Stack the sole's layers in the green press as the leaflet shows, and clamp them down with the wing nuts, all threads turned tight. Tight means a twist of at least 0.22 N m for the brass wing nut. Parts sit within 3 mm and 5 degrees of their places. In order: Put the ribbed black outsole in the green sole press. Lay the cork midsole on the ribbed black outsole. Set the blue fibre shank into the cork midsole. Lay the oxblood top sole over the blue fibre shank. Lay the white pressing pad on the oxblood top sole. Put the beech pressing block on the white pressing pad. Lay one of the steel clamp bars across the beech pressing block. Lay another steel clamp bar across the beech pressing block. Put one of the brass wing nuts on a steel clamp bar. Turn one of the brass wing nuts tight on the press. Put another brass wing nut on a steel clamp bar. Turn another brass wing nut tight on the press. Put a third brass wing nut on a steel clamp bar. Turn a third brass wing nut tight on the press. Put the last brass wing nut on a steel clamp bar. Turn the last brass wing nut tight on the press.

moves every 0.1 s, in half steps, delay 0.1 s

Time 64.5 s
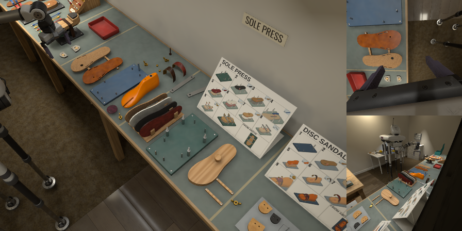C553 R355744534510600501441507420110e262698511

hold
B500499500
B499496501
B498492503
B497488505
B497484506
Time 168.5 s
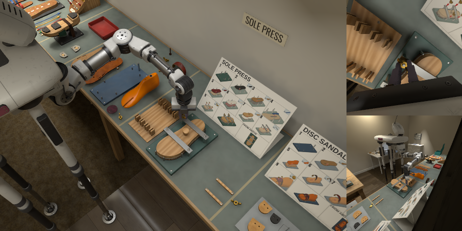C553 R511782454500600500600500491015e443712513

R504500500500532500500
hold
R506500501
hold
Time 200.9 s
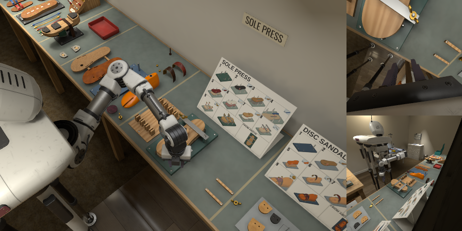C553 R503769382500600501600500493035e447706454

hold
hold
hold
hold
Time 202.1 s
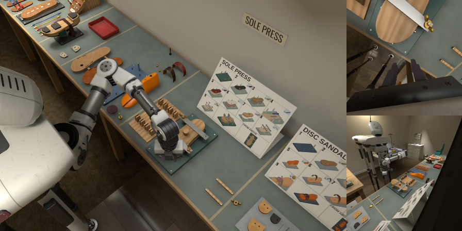C553 R493770393500600501600500499035e432707459

R415508602500486500500e351516523
R415510602500486502500e350518511
R415510602500488502500e349520499
R415510602500488502500e355520485
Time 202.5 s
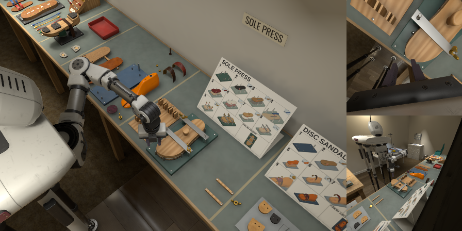C553 R476772413500600500600500508035e401711464

R415510602500486500500e356522474
R415508602500486500500e365520462
R416510600502486500500e378520456
R418514598502486502500e392520453
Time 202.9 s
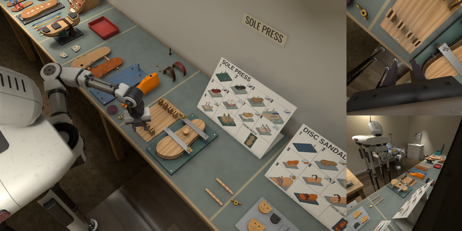C553 R459774434501600500598500517035e372715459

R422520595500488502500e410524455
R427528589500488500500e426526456
R434540580500488500500e439528462
R441552570502488500500e455528467
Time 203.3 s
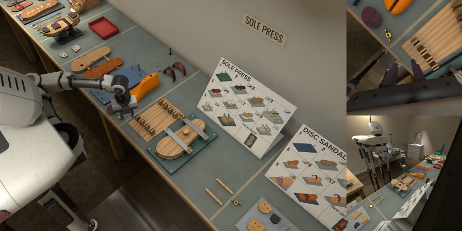C553 R443778453500600499597500526035e352720449

R450556559502490502500e462528474
R459552550502492500500e474524479
R470540535500494500500
R482526522
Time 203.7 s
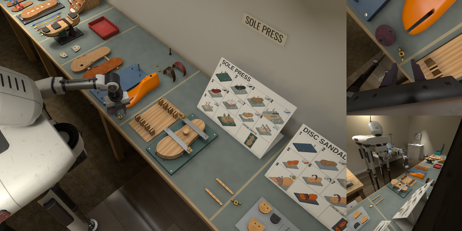C553 R432788465500600500594500533035e344726443

R491512509
hold
hold
hold
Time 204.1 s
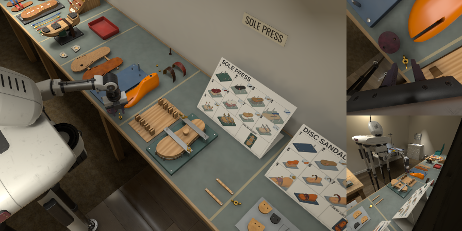C553 R430792468500600500594500534035e343728442

hold
R502500500500498500500
R500500500500498500495
R500500500
hold
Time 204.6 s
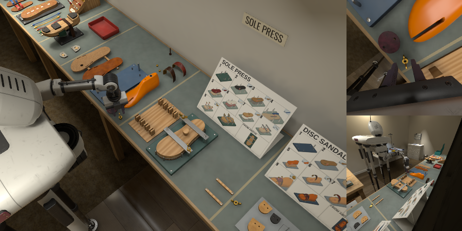C553 R430792468500600500594500535035e343728442

hold
hold
hold
R502502500
R506518497500502500500
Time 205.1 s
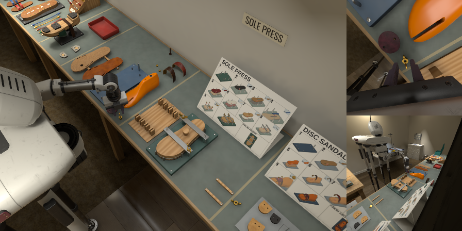C553 R430792468500600500594500535030e343728442

R511534493
R509542493500502500500
R504540498
R500528500
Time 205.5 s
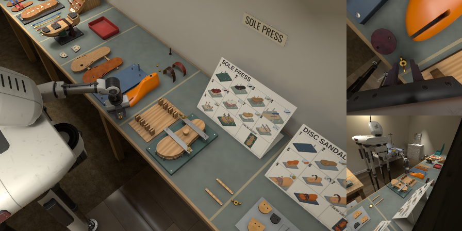C553 R432798467500600500594500534030e344731443

R500516500
hold
R500506500
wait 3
R500504500
R500502500500500500469
hold
hold
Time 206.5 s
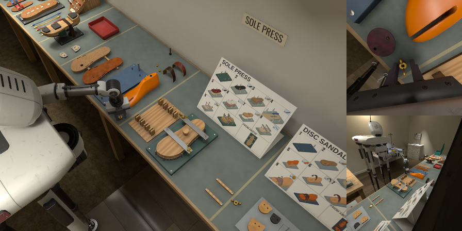C553 R432800467500600500594500534030e344733444

hold
hold
hold
R500498500
